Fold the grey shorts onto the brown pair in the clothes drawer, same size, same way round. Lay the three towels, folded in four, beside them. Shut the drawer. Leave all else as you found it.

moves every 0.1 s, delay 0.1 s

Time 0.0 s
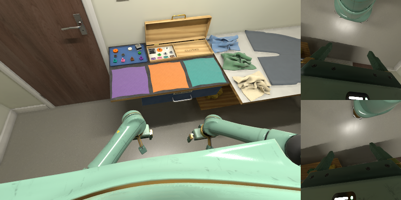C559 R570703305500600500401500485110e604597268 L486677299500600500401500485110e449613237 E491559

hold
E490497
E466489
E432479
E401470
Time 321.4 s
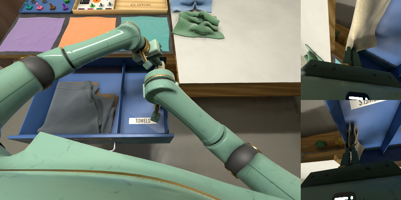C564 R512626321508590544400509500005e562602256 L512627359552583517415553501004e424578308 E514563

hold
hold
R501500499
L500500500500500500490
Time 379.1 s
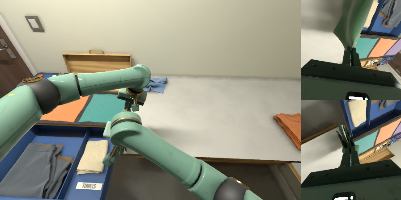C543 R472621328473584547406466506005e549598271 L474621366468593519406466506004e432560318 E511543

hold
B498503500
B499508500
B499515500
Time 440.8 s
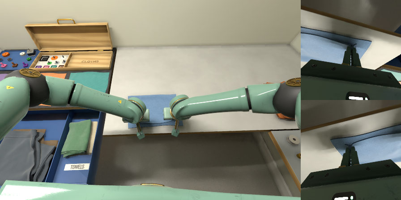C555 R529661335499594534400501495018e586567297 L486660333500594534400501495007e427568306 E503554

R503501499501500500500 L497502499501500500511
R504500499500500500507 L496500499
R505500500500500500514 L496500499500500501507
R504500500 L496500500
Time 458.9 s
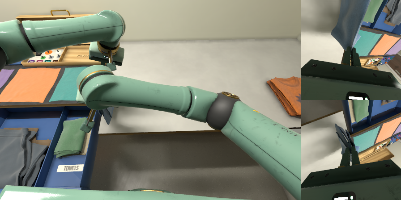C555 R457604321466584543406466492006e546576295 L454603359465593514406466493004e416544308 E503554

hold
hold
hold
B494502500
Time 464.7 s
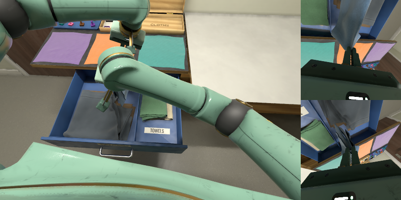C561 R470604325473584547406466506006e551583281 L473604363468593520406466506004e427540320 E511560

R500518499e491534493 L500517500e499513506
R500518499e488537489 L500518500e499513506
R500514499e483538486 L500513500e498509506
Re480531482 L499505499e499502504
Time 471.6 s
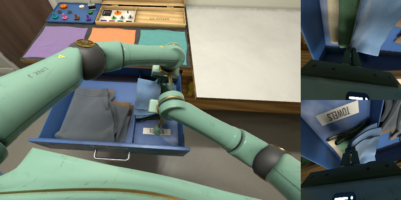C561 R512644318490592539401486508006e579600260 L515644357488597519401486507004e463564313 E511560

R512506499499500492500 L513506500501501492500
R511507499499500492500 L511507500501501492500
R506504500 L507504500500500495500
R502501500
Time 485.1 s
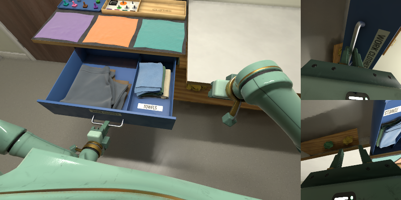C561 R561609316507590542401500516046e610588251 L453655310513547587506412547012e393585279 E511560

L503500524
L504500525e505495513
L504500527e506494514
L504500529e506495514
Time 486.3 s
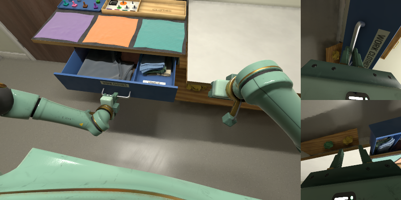C561 R561609316507590542401500516046e610588251 L459655351513547588506411546012e402578295 E511560

L505500533
L505500532
L504500531e514496512
L504500530e516496512
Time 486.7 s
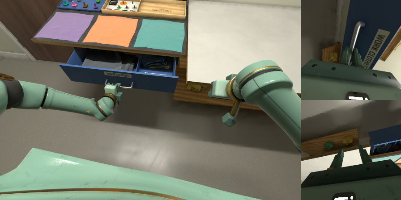C561 R561609316507590542401500516046e610588251 L461655364513546588506411546012e408576300 E511560

L504500529
L504500528
L504500526
L504500525500500501500
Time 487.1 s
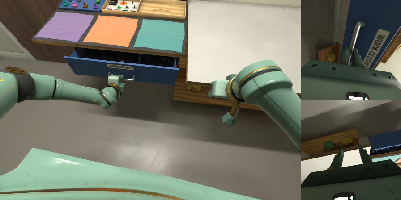C561 R561609316507590542401500516046e610588251 L463655378513547588506412546012e414576304 E511560

L504500523
L503500521
L503500519
L503500517e515499506
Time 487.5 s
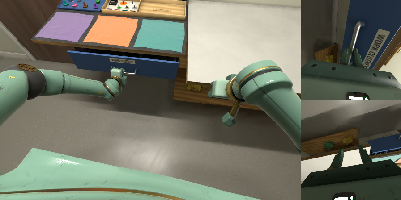C561 R561609316507590542401500516046e610588251 L464655387513547587506412546012e420576306 E511560

L502500514
L502500512
L502500510
L502500508
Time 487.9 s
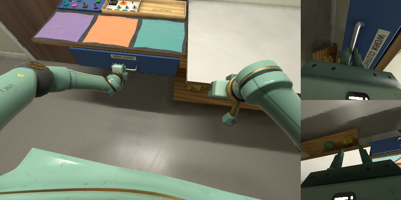C561 R561609316507590542401500516046e610588251 L465655393513547588506412546012e425576308 E511560

L501500506
L501500503
hold
hold
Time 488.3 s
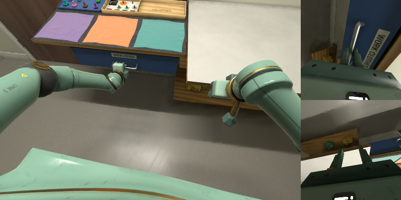C561 R561609316507590542401500516046e610588251 L465655394513547588506412546012e427576308 E511560

L501500503
L501499506
L502499507
L502499506
L501499505
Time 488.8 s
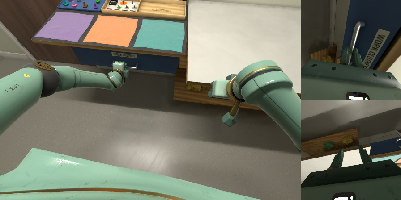C561 R561609316507590542401500516046e610588251 L465655396513547587507412546012e429577308 E511560

L501499505
L501499504
L501499505
L501499506
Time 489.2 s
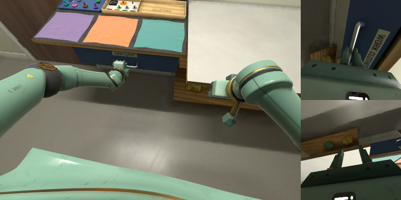C561 R561609316507590542401500516046e610588251 L466655397512547587507412547012e430577308 E511560

hold
hold
L501499504501500500490
L501498502501500500522
hold
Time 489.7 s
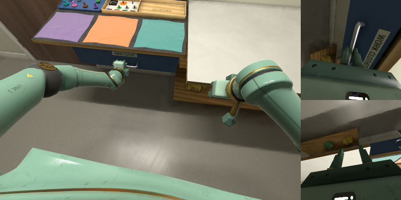C561 R561609316507590542401500516046e610588251 L466655397513547587506412547030e430577308 E511560

L500500500
hold
L499499497
L499495491
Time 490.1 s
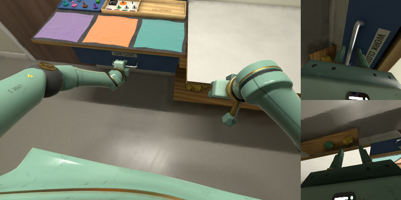C561 R561609316507590542401500516046e610588251 L466655397512547588507412546034e430577308 E511560

L497490483
L495486476e472486501
L495484471500500500510
L495482466
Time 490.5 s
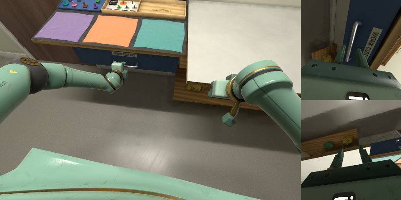C561 R561609316507590542401500516046e610588251 L464649387512547588507412546043e418572308 E511560

L494479462500500500512
L494477458e467487490
L494476456500500500511e469488489
L493476455e470490486
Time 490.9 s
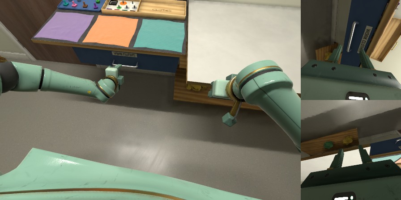C561 R561609316507590542401500516046e610588251 L462640369512547587507412547066e404566304 E511560

L493476456501500500511e473492484
L494478461e478494486
L495482467
L497488476500500500500
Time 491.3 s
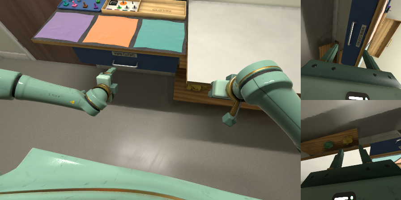C561 R561609316507590542401500516046e610588251 L459631353512547587507412546077e394564298 E511560

L498491483
L498495491
hold
hold
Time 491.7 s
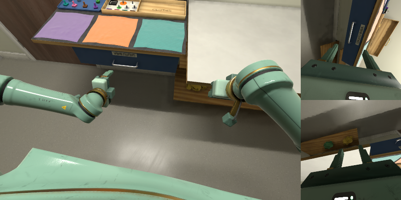C561 R561609316507590542401500516046e610588251 L459628348512547588507412546077e391563296 E511560

hold
hold
hold
hold
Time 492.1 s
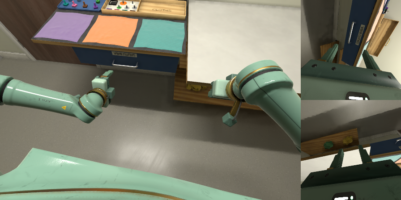C561 R561609316507590542401500516046e610588251 L459628348512547588507412546077e391563296 E511560

hold
hold
hold
hold
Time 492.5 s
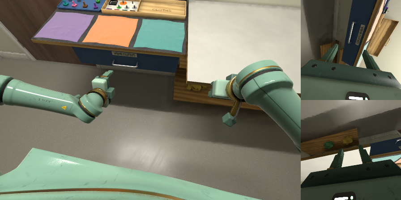C561 R561609316507590542401500516046e610588251 L459628348512547588507412546077e391563296 E511560

done
